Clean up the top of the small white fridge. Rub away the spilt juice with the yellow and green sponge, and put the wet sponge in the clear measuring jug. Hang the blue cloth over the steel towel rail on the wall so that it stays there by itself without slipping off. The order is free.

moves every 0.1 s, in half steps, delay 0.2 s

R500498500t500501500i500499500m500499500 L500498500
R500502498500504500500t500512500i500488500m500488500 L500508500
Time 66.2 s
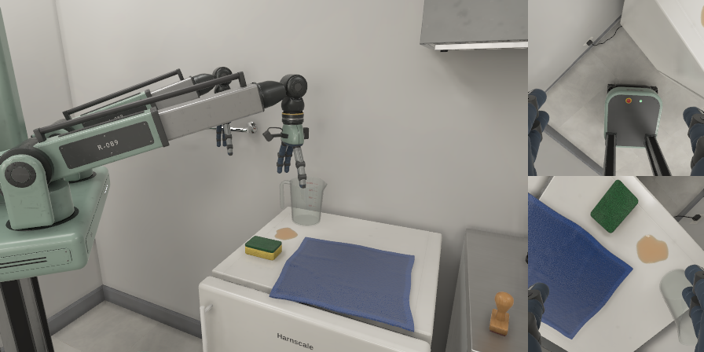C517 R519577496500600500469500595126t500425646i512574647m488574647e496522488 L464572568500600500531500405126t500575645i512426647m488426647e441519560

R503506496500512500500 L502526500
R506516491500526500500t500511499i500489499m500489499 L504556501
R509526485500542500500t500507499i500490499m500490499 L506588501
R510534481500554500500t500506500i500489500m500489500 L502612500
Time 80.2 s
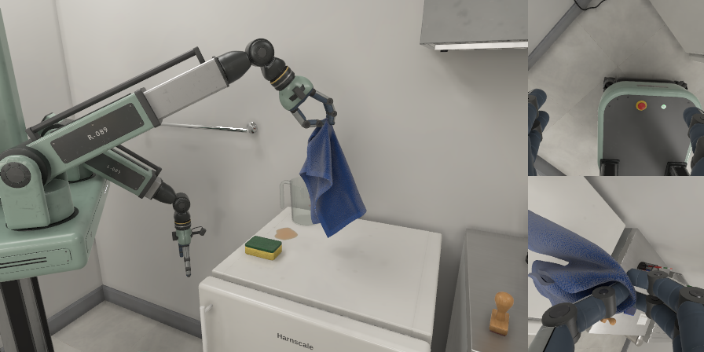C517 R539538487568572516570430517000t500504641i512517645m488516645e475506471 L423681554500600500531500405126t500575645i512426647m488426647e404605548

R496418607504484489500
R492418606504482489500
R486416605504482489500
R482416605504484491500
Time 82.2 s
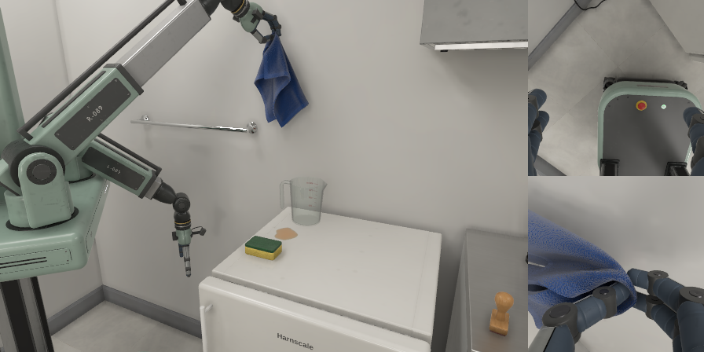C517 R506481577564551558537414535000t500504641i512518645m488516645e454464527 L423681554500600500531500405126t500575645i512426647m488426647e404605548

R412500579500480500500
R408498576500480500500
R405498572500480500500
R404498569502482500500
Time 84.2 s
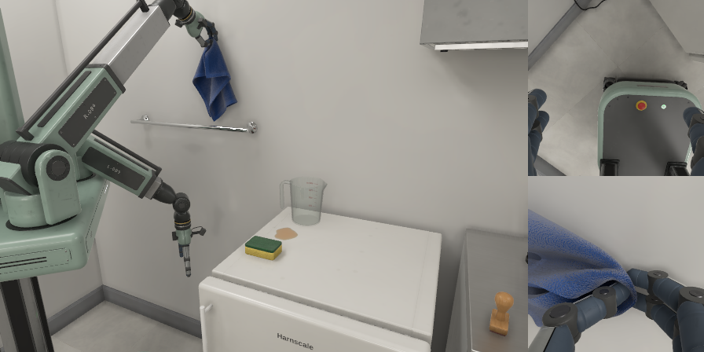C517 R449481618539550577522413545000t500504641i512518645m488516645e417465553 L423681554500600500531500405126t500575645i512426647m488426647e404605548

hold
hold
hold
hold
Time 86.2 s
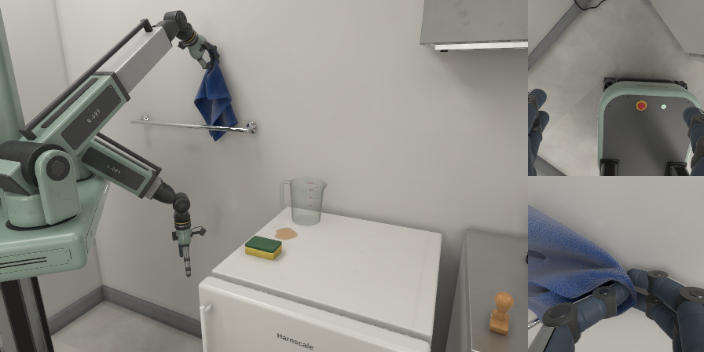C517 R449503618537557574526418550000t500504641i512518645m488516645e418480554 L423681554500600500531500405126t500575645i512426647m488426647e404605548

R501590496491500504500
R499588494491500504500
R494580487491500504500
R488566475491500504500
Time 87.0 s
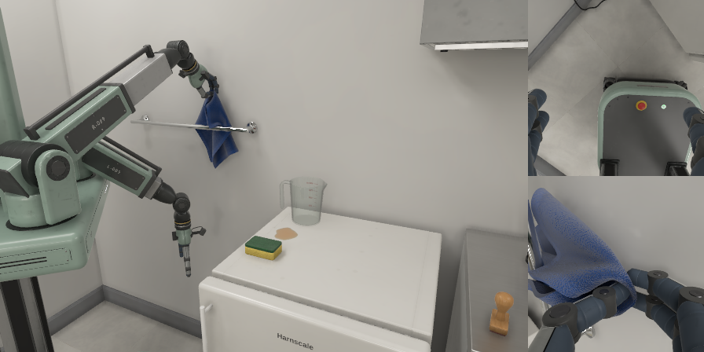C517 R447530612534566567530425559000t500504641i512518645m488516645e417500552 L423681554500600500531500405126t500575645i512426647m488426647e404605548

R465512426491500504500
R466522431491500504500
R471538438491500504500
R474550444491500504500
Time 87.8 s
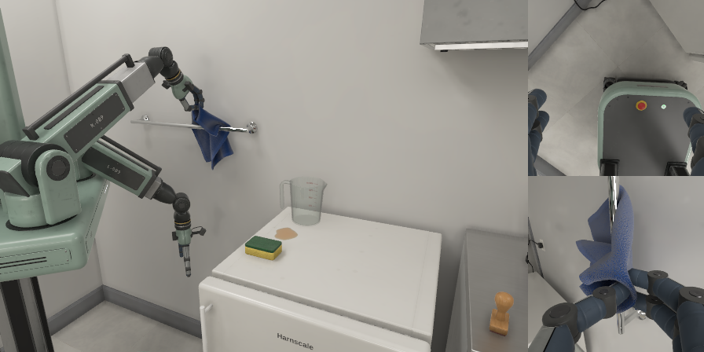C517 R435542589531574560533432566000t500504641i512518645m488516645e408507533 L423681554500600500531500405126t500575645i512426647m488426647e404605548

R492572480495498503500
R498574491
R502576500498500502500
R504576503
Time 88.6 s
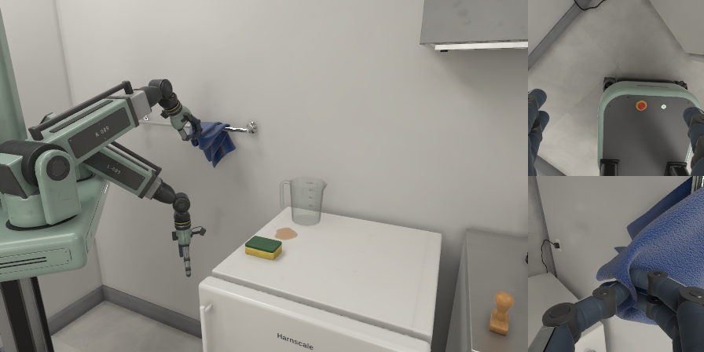C517 R433568585529577557534436569000t500504641i512518645m488516645e406527528 L423681554500600500531500405126t500575645i512426647m488426647e404605548

R518540534
R518536536
R518536534
R516534532
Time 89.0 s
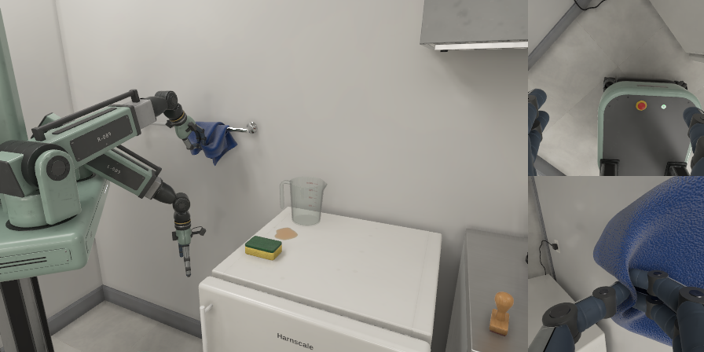C517 R436577590529577557534436569000t500504641i512518645m488516645e408534532 L423681554500600500531500405126t500575645i512426647m488426647e404605548

R514528525
R511518518
R506510509
hold
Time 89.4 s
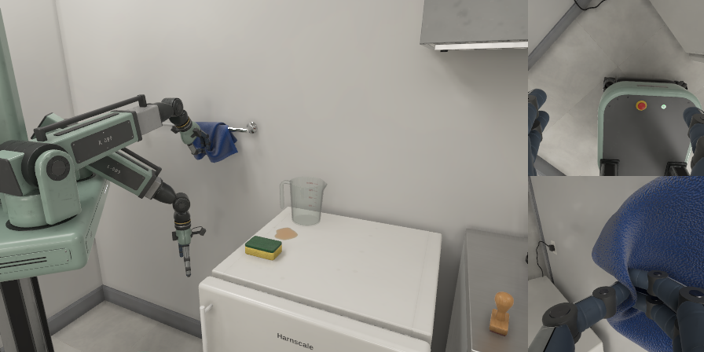C517 R438583596529577557534436569000t500504641i512518645m488516645e410539538 L423681554500600500531500405126t500575645i512426647m488426647e404605548

hold
hold
hold
hold
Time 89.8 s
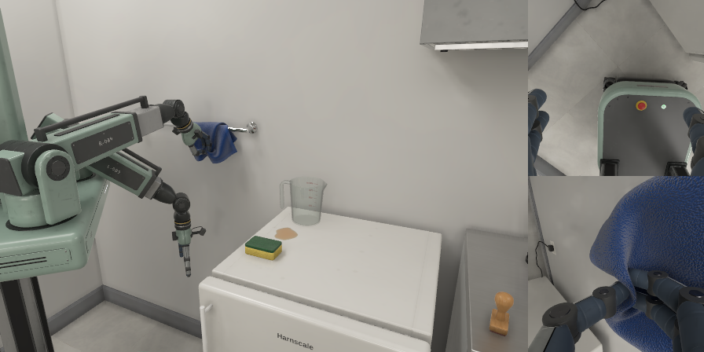C517 R439584597529577557534436569000t500504641i512518645m488516645e411540539 L423681554500600500531500405126t500575645i512426647m488426647e404605548

hold
hold
hold
hold
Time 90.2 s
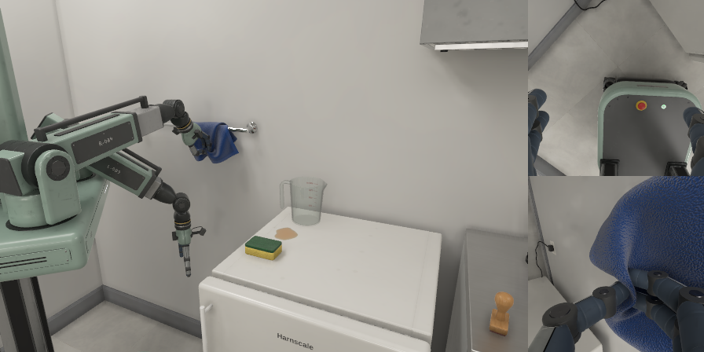C517 R439584597529577557534436569000t500504641i512518645m488516645e411540539 L423681554500600500531500405126t500575645i512426647m488426647e404605548

hold
hold
hold
hold
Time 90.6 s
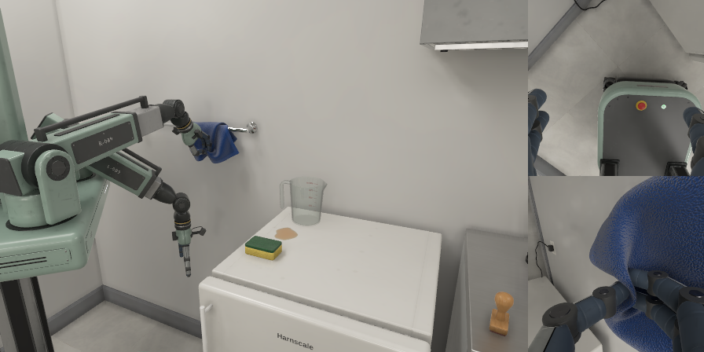C517 R439584597529577557534436569000t500504641i512518645m488516645e411540539 L423681554500600500531500405126t500575645i512426647m488426647e404605548

hold
hold
hold
hold
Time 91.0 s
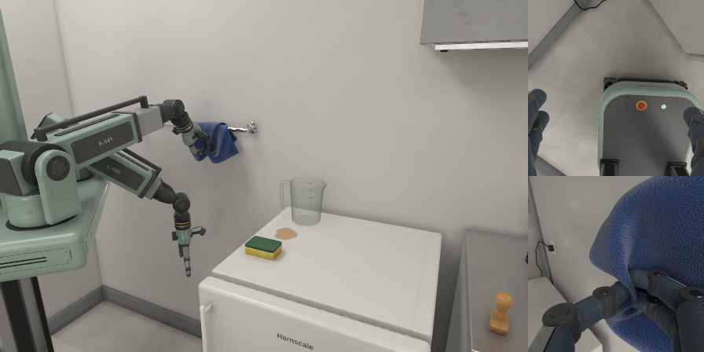C517 R439584597529577557534436569000t500504641i512518645m488516645e411540539 L423681554500600500531500405126t500575645i512426647m488426647e404605548

Rt500515489i500482493m500483493
Rt500494499i500494498m500495498
Rt500475504i500504501m500506501
Rt500471505i500508502m500509502
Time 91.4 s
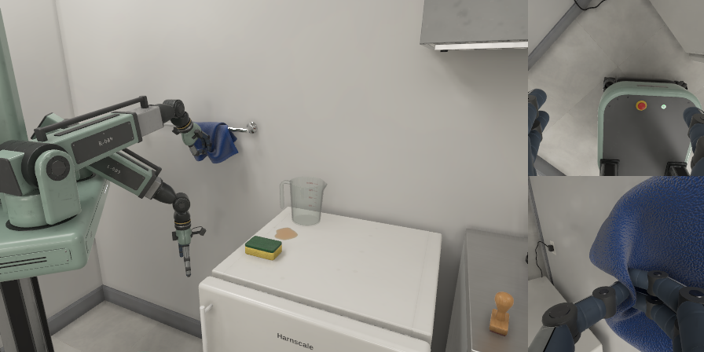C517 R439584597529577557534436569000t500503641i512517645m488516645e411540539 L423681554500600500531500405126t500575645i512426647m488426647e404605548

Rt500472504i500510502m500510502
Rt500488501i500505501m500505501
Rt500497500
Rt500502500
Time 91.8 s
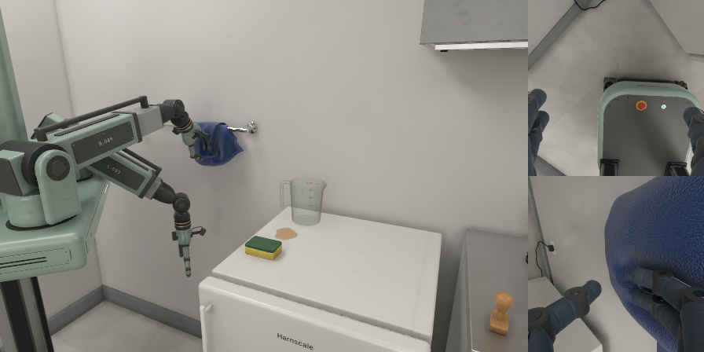C517 R439584597529577557534436569033t500474646i512524647m488524646e411540539 L423681554500600500531500405126t500575645i512426647m488426647e404605548

R497498493498500502500
R493496484493500503500
R486492469486500508500
R478490453480500510500
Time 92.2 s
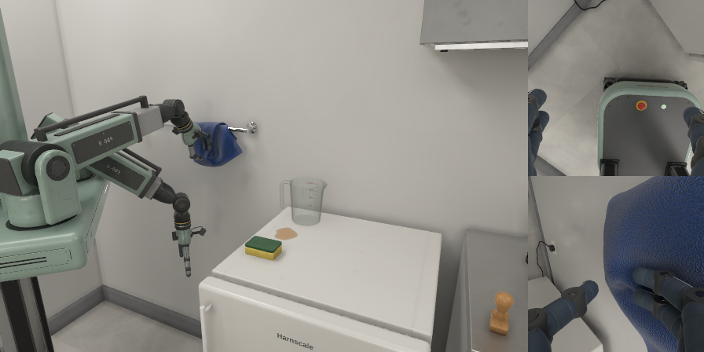C517 R439584596528577557535437569033t500474646i512524647m488524646e411540539 L423681554500600500531500405126t500575645i512426647m488426647e404605548

R475488449477500512500
R477488451478500510500
R482490466484500507500
R490494480491500504500
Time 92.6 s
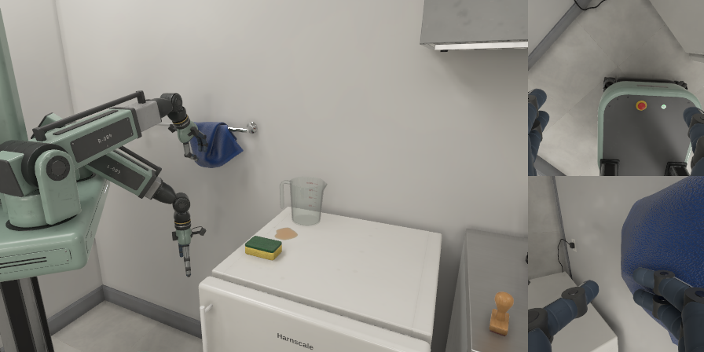C517 R435582588524585547538447576033t500475646i512524647m488524646e410536537 L423681554500600500531500405126t500575645i512426647m488426647e404605548

R496496491495500503500
hold
hold
hold
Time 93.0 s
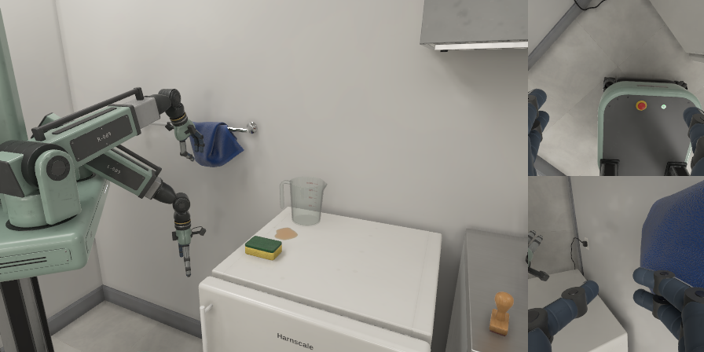C517 R433582585521588542540453579033t500475646i512524647m488524646e410533537 L423681554500600500531500405126t500575645i512426647m488426647e404605548

hold
hold
hold
hold
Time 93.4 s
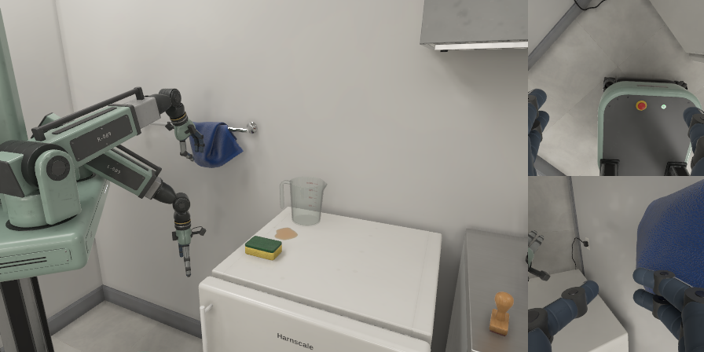C517 R433582585521588542540453579033t500475646i512524647m488524646e410533537 L423681554500600500531500405126t500575645i512426647m488426647e404605548

hold
hold
hold
hold
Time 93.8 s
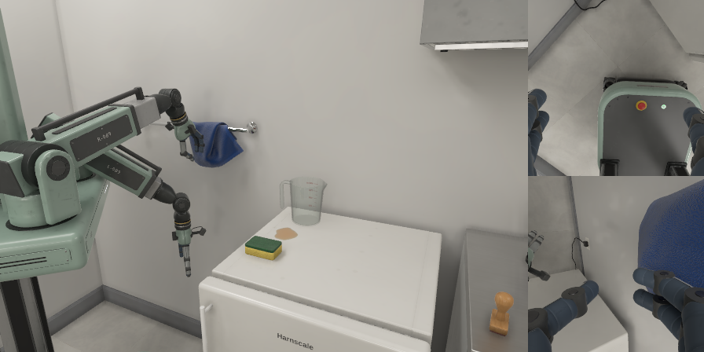C517 R433582585521588542540453579033t500475646i512524647m488524646e410533537 L423681554500600500531500405126t500575645i512426647m488426647e404605548

R512504488498498502500t500493500i500507500m500507500
R528512473495498503500t500481500i500519500m500519500
R550522450491496504500t500478500i500522500m500522500
R566530431490494508500
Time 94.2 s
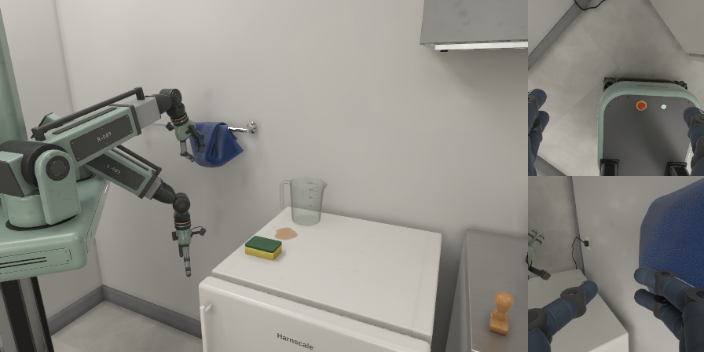C517 R434582584520589541539454579039t500471646i512527647m488527647e410533537 L423681554500600500531500405126t500575645i512426647m488426647e404605548

R577536413488490510500
R580538401490488512500m500503500
R579538393491488515500
R576536390493488515500
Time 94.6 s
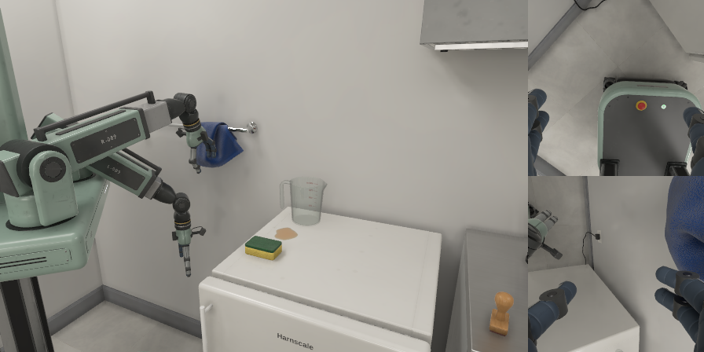C517 R445588571514592537538461584077t500452646i512546647m488546647e421536530 L423681554500600500531500405126t500575645i512426647m488426647e404605548

R576534390493490515500
R577534394491490515500
R584536400489496516500
R589538405487500516500
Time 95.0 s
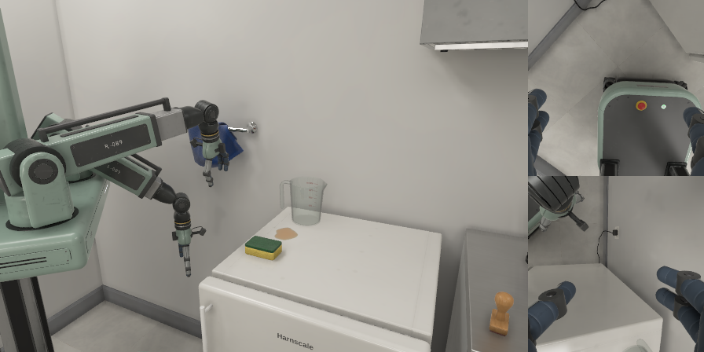C517 R459595551503594533535468588078t500452646i512547647m488547647e437540516 L423681554500600500531500405126t500575645i512426647m488426647e404605548

R593540406486502518500
R593540406486504518500
R590540401486504520500
R586538398488504520500
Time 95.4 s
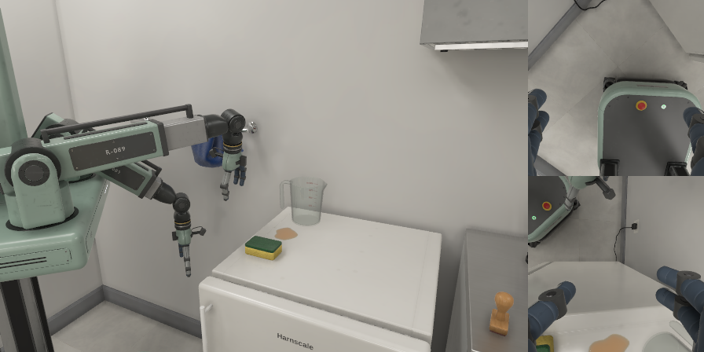C517 R474602534493596526537478590078t500452646i512547647m488547647e455545506 L423681554500600500531500405126t500575645i512426647m488426647e404605548

R581538393490504521500
R576538390492504521500
R570536385494504521500
R565536384494504521500
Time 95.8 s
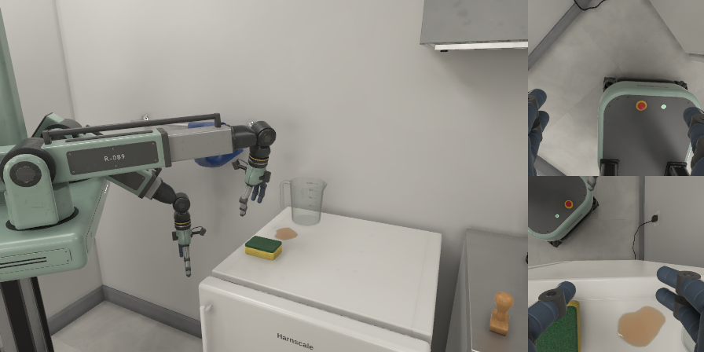C517 R489609516481596520542489590078t500452646i512547647m488547647e476550495 L423681554500600500531500405126t500575645i512426647m488426647e404605548

R557532389496504520500
R547530399499504518500
R532520425499504514500
R519512451
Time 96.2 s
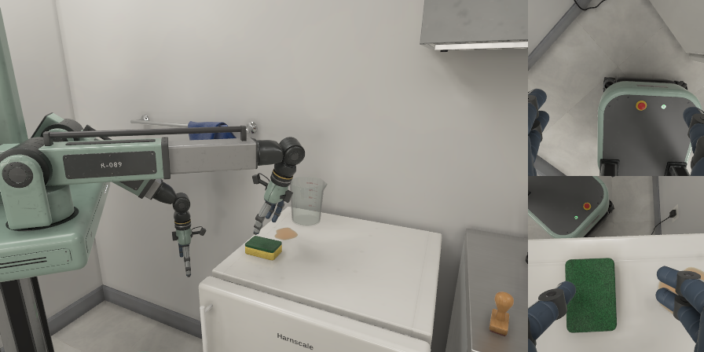C517 R500615495469593519545497589078t500452646i512547647m488547647e493557480 L423681554500600500531500405126t500575645i512426647m488426647e404605548

R508504477499502504500
hold
hold
hold
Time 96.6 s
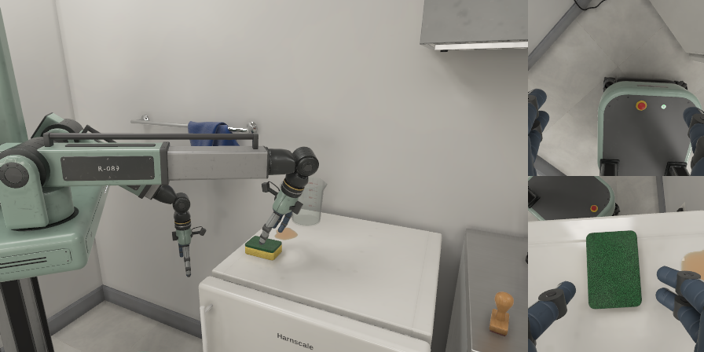C517 R504618487464591519546500589078t500452646i512547647m488547647e501561471 L423681554500600500531500405126t500575645i512426647m488426647e404605548

hold
hold
R500498502
hold
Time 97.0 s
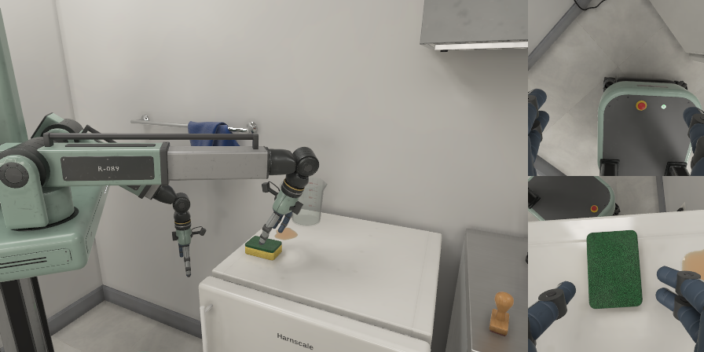C517 R504618487464591519547500589078t500452646i512547647m488547647e501561471 L423681554500600500531500405126t500575645i512426647m488426647e404605548

hold
R498508500500498500500t500503500i500499500m500499500
R498518500t500508500i500495500m500495500
R498534500t500503500i500498500m500498500
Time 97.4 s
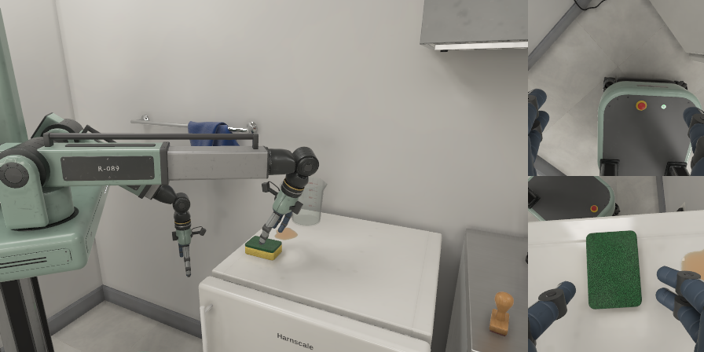C517 R504618487464591519546500589078t500452646i512547647m488547647e501561471 L423681554500600500531500405126t500575645i512426647m488426647e404605548

R500544500t500507500i500494500m500494500
R500546500500498500500t500498500i500500499m500501500
R500538498t500504500i500495500m500495500
R498524500t500504500i500495500m500495500
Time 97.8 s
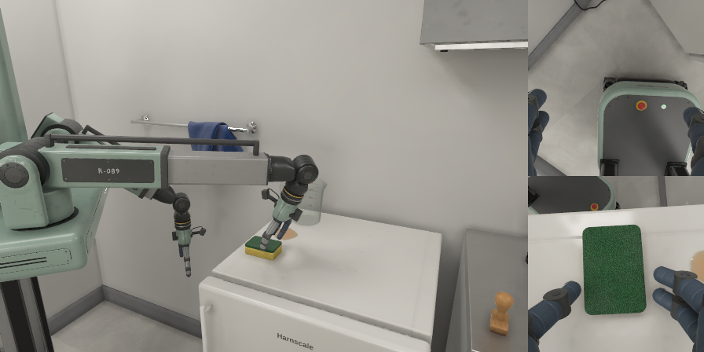C517 R503624487464591519546500589068t500458646i512543647m488543647e501565471 L423681554500600500531500405126t500575645i512426647m488426647e404605548

R500514500m500490500
Rt500505500i500495500m500495500
Rt500505500i500495500m500495500
R500496500i500495500
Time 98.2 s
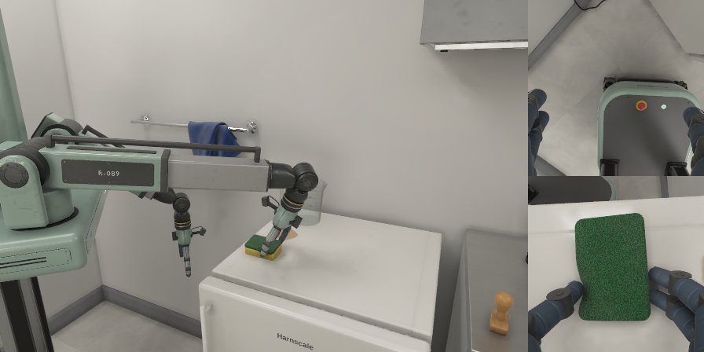C517 R503628487464591518545500589061t500460646i512538647m488537647e501570471 L423681554500600500531500405126t500575645i512426647m488426647e404605548

R500488500t500502500i500498500m500498500
R500478500t500508499i500494499m500493499
R500470502t500513497i500491498m500489498
R500470502t500515497i500489498m500488498
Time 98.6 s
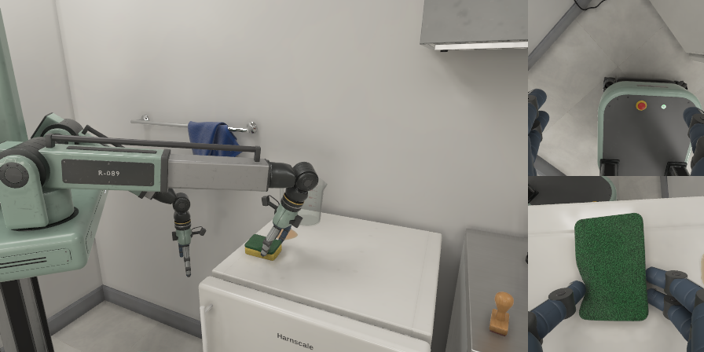C517 R503627487464591518545500589057t500462646i512535647m488536647e501569471 L423681554500600500531500405126t500575645i512426647m488426647e404605548

R500476500t500513497i500490498m500489498
Rt500508499i500494499m500493499
Rt500505500i500496500
Rt500502500i500498500m500497500
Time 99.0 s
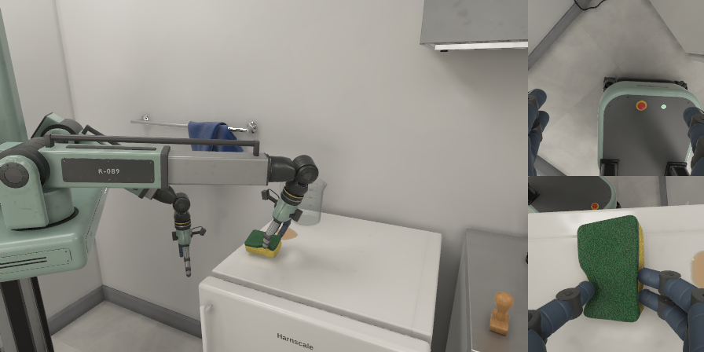C517 R503623487464591519545500589040t500471644i512528645m488528646e501565471 L423681554500600500531500405126t500575645i512426647m488426647e404605548

Rt500502500
Rt500501500i500499500m500498500
R500498502500502500500t500501500m500498500
R502498511500508500500t500501500i500500501
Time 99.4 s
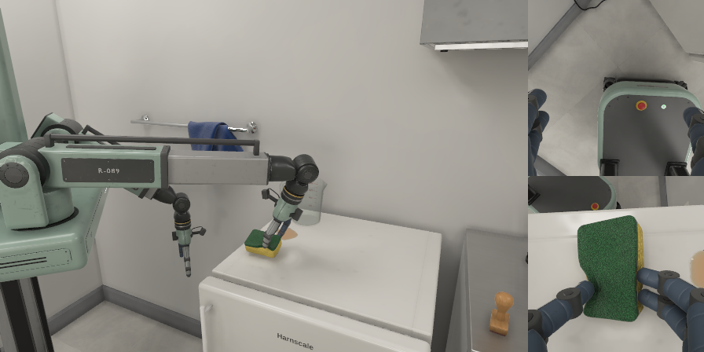C517 R503623487464591519545500589041t500470645i512528646m488529646e501565471 L423681554500600500531500405126t500575645i512426647m488426647e404605548

R508500522500516500500m500498500
R517500538500530500500i500499500
R523502553500544500500
R528502566500554500500t500502500
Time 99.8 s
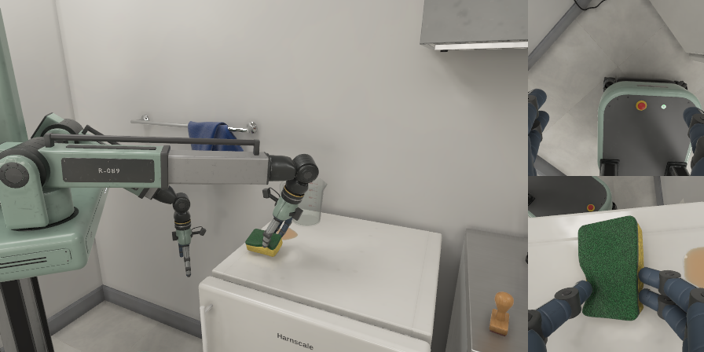C517 R504623489465591521551500586045t500468646i512530647m488530647e501565472 L423681554500600500531500405126t500575645i512426647m488426647e404605548

R529502573500558500500
R529502571500558500500m500498500
R528506568500554500500i500499500
R523514553500544500500
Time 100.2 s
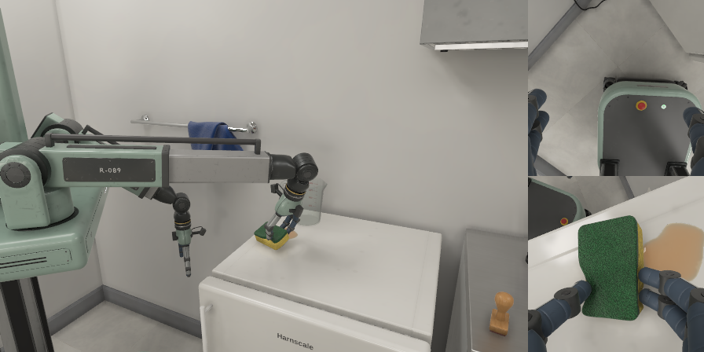C517 R509624501473591530575500566046t500467646i512529647m488530647e502565476 L423681554500600500531500405126t500575645i512426647m488426647e404605548

R519524538500530500500
R520528522502518500500
R526528513
R536520513
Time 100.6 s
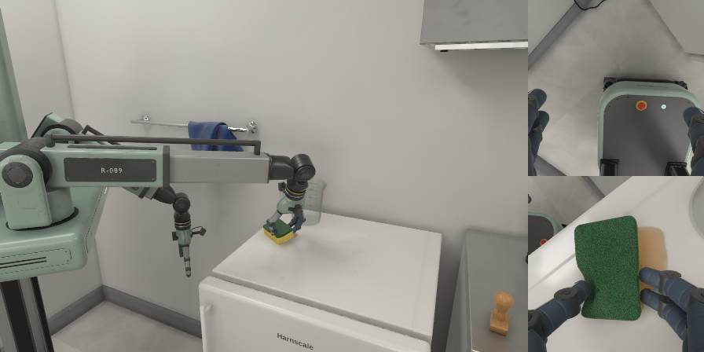C517 R514626510481591536589501545047t500467646i512530647m488531647e501567482 L423681554500600500531500405126t500575645i512426647m488426647e404605548

R541512520500500498500
R533506531
R518504536
R493504529
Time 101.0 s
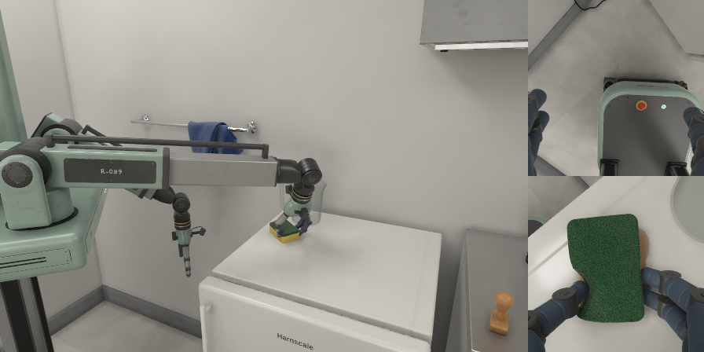C517 R519629513482591537590501543048t500465646i512530647m488530647e506571484 L423681554500600500531500405126t500575645i512426647m488426647e404605548

R472504519
R460504499
R457504482
R473502469
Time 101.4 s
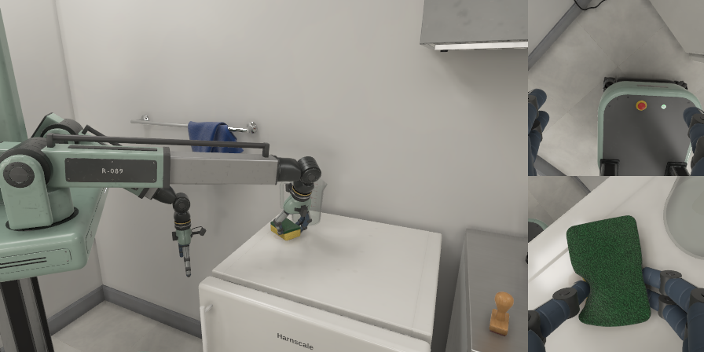C517 R518629517482591537590500543048t500466646i512531647m488531647e506571488 L423681554500600500531500405126t500575645i512426647m488426647e404605548

R494502464
R521502475
R538502491
R541502512
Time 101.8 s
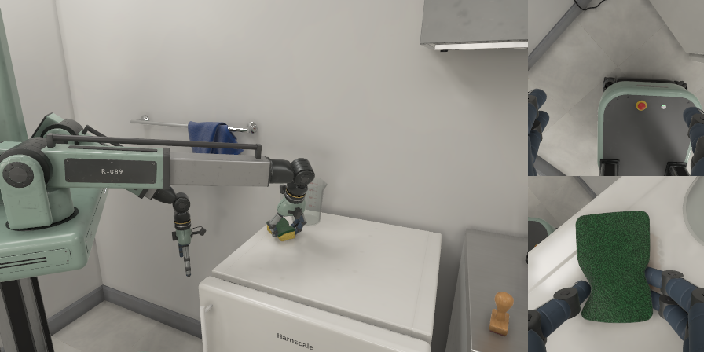C517 R515629513483591537590500543048t500467646i512532647m488531647e501571484 L423681554500600500531500405126t500575645i512426647m488426647e404605548

R534502527
R510502532
R489502526
R466502510
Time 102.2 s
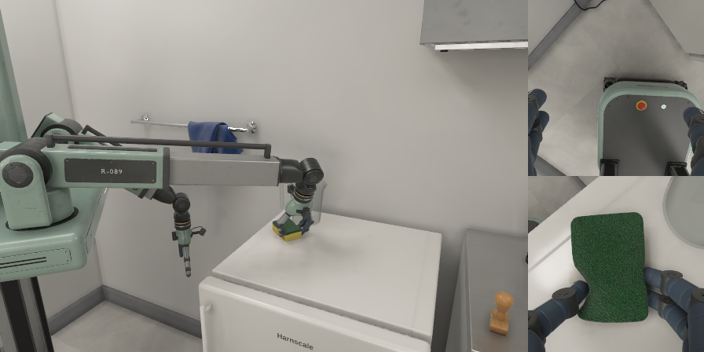C517 R521629515482591537590500543049t500465646i512531647m488531647e507571485 L423681554500600500531500405126t500575645i512426647m488426647e404605548

R454502493
R460502476
R472502466
R486502465
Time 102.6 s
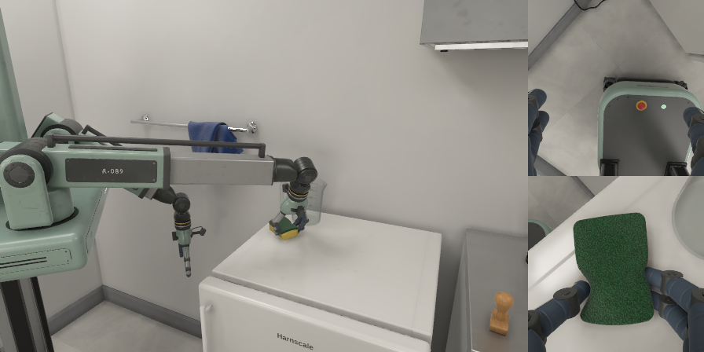C517 R516629517483591537591500543048t500466646i512532647m488531647e504571487 L423681554500600500531500405126t500575645i512426647m488426647e404605548

R497502473
R501500482
hold
hold
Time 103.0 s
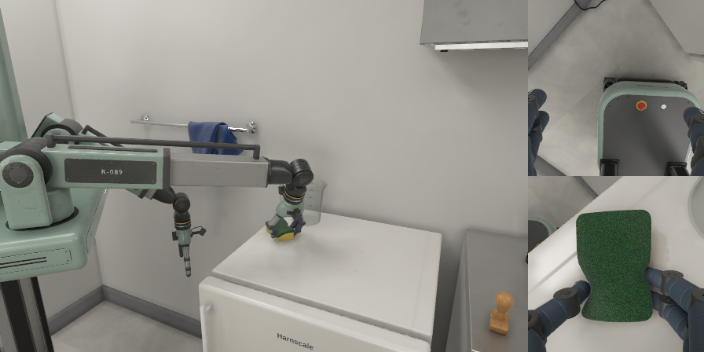C517 R514630512483591537591500543048t500467646i512532647m488531647e500571483 L423681554500600500531500405126t500575645i512426647m488426647e404605548

R499502496
hold
R499500496
R499492496
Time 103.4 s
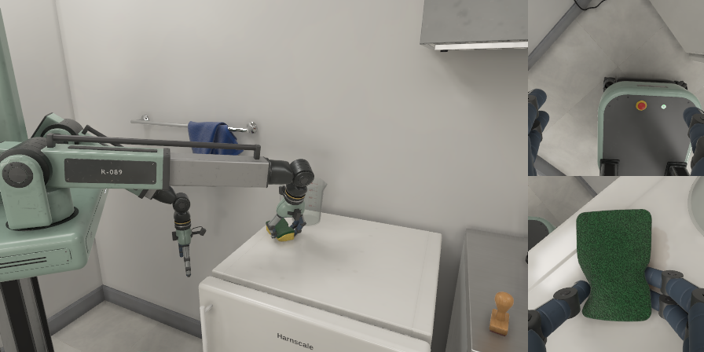C517 R514629511483591537591500542048t500466646i512532647m488531647e501571482 L423681554500600500531500405126t500575645i512426647m488426647e404605548

R498482498498498500500
R500466500495494495500
R503450505490490488500
R506436511484482479500
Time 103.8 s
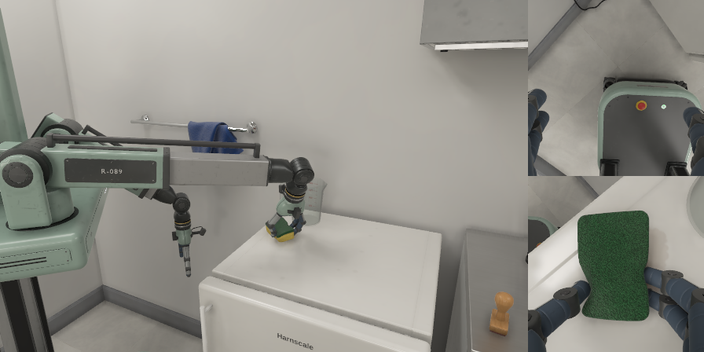C517 R514628511483591537590500543048t500466646i512532647m488531647e500570482 L423681554500600500531500405126t500575645i512426647m488426647e404605548

R509428516475476471500
R512422521470472466500
R516414523467470461500
R516406525465470459500
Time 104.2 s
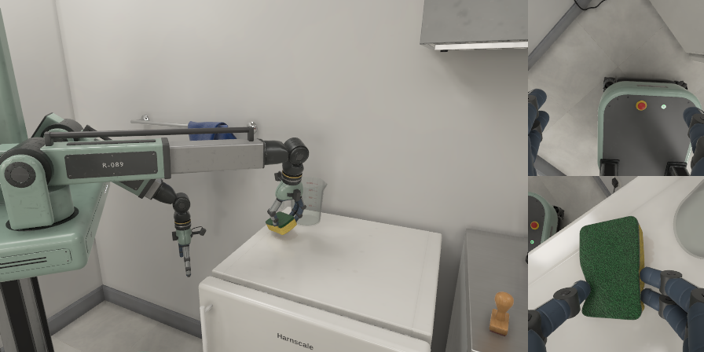C517 R515617513492597525584493553048t500466646i512531647m488531647e497559488 L423681554500600500531500405126t500575645i512426647m488426647e404605548

R513398527465470457500
R511390527467470457500
R511384527467472457500
R511382529467474457500
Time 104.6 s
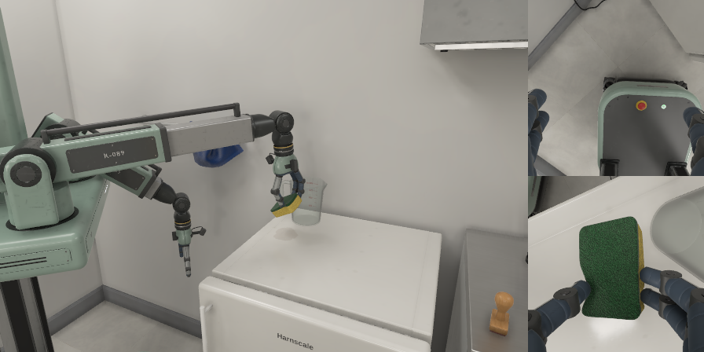C517 R518600517514599504570487570048t500466646i512531647m488531647e489544502 L423681554500600500531500405126t500575645i512426647m488426647e404605548

R510388532469476460500
R517410542474480465500
R527438552477482471500
R539470564480486476500
